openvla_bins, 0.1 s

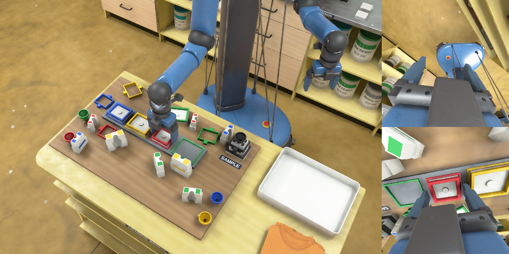R -101 24 1402, 1 60 80, -84 -43 33, 85. L 502 -160 1472, 1 60 80, -100 7 -4, 94. Base. Camera 1188, 0 -60 -80

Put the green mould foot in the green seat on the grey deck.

130 117 127 133 124 122 247 128 128 128 128 128 128 255 128 128 128
